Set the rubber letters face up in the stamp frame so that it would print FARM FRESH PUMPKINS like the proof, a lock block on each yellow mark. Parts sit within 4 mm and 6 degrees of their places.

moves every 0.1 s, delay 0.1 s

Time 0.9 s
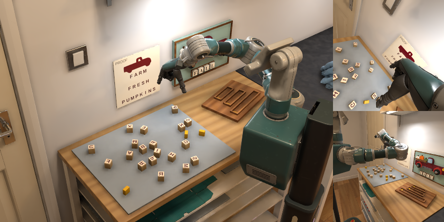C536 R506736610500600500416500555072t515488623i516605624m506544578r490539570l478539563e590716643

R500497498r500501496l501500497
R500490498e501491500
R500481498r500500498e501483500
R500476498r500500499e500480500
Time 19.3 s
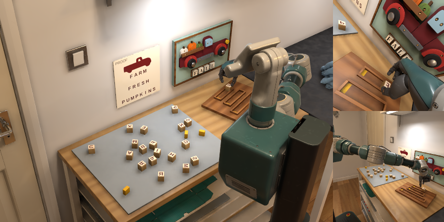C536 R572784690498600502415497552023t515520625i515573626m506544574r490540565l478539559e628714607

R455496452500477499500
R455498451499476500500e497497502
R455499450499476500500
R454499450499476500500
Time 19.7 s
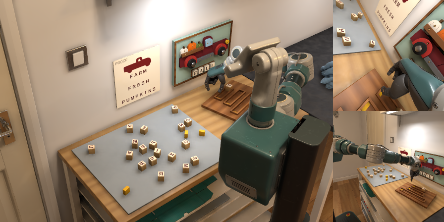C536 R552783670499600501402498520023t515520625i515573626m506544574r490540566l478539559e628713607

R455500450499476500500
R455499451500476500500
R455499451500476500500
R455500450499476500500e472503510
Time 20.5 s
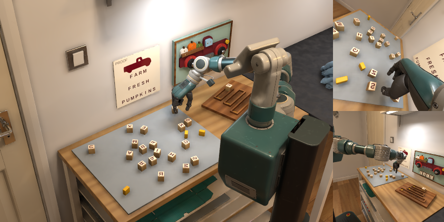C536 R513783629499600500413499451023t515520625i515573626m506544574r490540566l478539559e606716614

R455499451500477500500e454506504
R455499451500477500500e448503502
R455499451500476500500
R455500451500476500500
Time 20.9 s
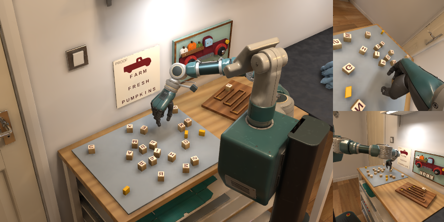C536 R493783608500600500436500423023t515520625i515573626m506544574r490540566l478539559e585718615

R455499451500477500500
R456499451500477500500e438506483
R459499454500478500500e441503479
R463500458500480500500e446502476
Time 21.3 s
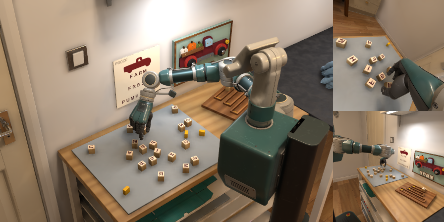C536 R474783589500600499465500406023t515520625i515573626m506544574r490540566l478539559e559721609

R470504466500484500500
R477506474501488501500
R487509484501492501500
R495509492
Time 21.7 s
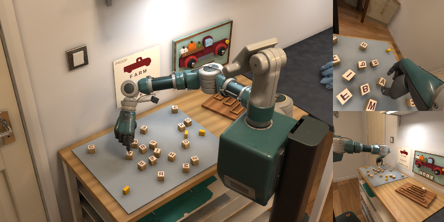C536 R464786578500600500484500401023t515520625i515573626m506544574r490540566l478539559e544723601

R499507497500499500500
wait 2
R500499499
hold
R501504500500501500500
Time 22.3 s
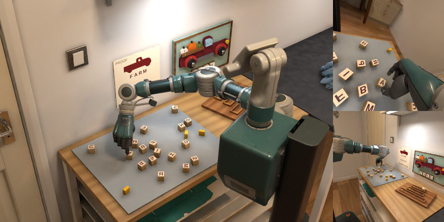C536 R463788577500600500485500401023t515520625i515573626m506544574r490540566l478539559e543724600

R502510500
R502515500500501500500
R501515499t500503500i500496500
R500513499t500506500i500493500
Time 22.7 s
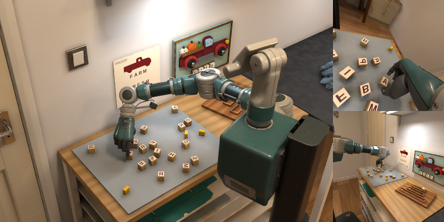C536 R464793578500600500484500401023t515521625i515573626m506544574r490540566l478539559e543727599

R500510499t500506500
R501505499t500506500i500493500
R501501498t500505500i501493500
Rt500505500i501493500
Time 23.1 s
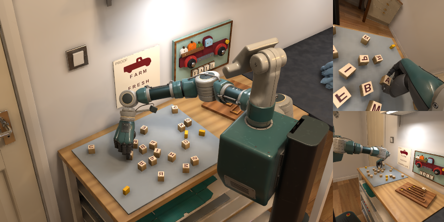C536 R464796578500600500484500401013t515527625i515565626m506544574r490540566l478539559e543729599

Rt500505498i501494498m500500499
Rt501511497i501489496m500500497r500501498l501500498
Rt501516495i502485494r500500497
Rm500500497l501500497
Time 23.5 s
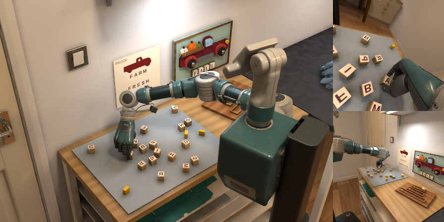C536 R464796578500600500484500401011t515527625i515563625m506544572r490541564l479539558e543729599

Rm500500497r500500497
Rm500500497r500500497l501500498
R501500499i502485496m500500497l500500498
Rm500500497r500500497l500500498
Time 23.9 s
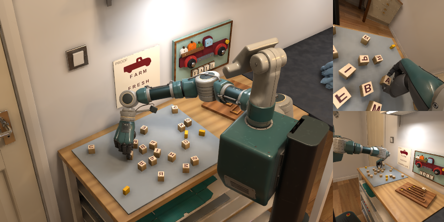C536 R464796578500600500484500401011t515528624i515564625m507544569r490540561l479539555e543729599

hold
Rm500500497r500501497l500501498
hold
R500496499t502515496m500500497l500501498
R500488499e499492501
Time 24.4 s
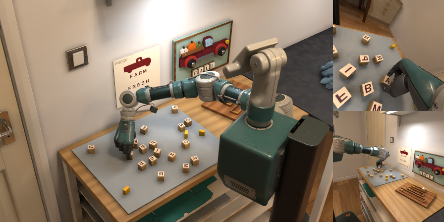C536 R464796578500600500484500401011t515528624i515564626m507544565r490541558l479540553e543729599

R501479500m500501498r500501499l500501499e501486504
R503473502500502500500
R510472509500506500500
R524475524501513500500r499501499l500501499
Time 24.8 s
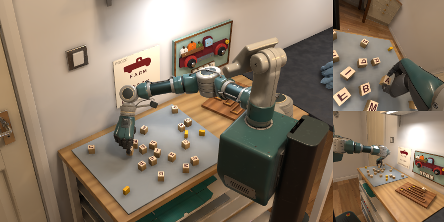C536 R464787579500600500482500402012t515528624i515564626m507545563r490542557l478541551e547723603

R537481538501520500500e553488529
R545490545501523500500e561489527
R546496546501525499500e561492521
R546499546501525499500e561494514
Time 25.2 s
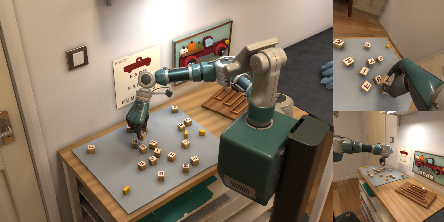C536 R481781596500600501454501411012t515528624i515564626m507545563r490542556l478542551e572718613

R546499546501525499500e559495509
R546499547501525499500e557494504
R546501547501525499500e551495501
R546499547501525499500
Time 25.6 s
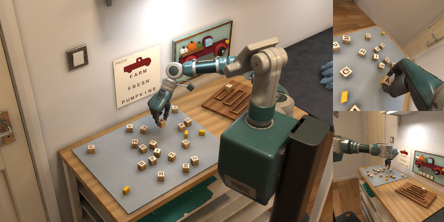C536 R501781616502600502424503435012t515528624i515564626m507545563r490542556l478542551e597715615

R546499546501525499500
R546498547501525499500
R546500547501525499500
R546500547501525499500e532496491
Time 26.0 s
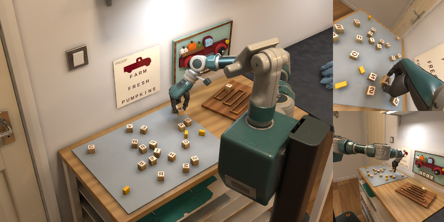C536 R521781636504600502406504467012t515528624i515564626m507545563r490542556l478542551e615714612

R546499547501525499500e525494493
R546499547501525498500
R546499547501525498500
R546499547500525499500
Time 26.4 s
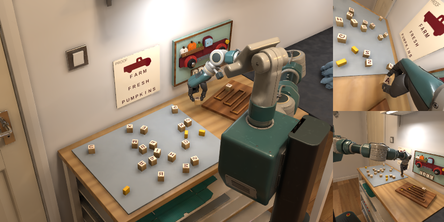C536 R541781657506600500400506504012t515528624i515564626m507545563r490542556l478542551e625712608

R546499547500525499500
R546499547501525499500
R544500545501525498500
R541501542501523499500
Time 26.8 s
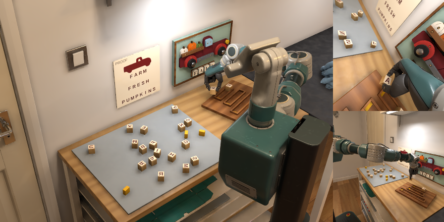C536 R561781678507600497409508540012t515528624i515564626m507545563r490542556l478542551e628713607

R533506534500519499500
R522514522500512499500
R512518512501507499500e488503505
R505517504
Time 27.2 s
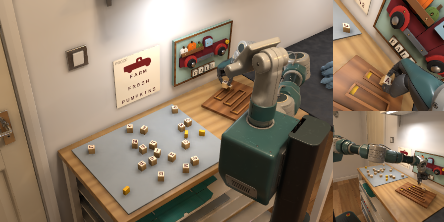C536 R573786691507600495421509561012t515528624i515564626m507545563r490542556l478542551e625714608

R501510500
hold
hold
hold
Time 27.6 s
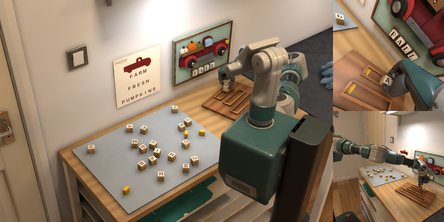C536 R574790692508600496422509562012t515528624i515564626m507545563r490542556l478542551e624715609

hold
hold
R499498497
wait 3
R500500499
R500501500499500501500
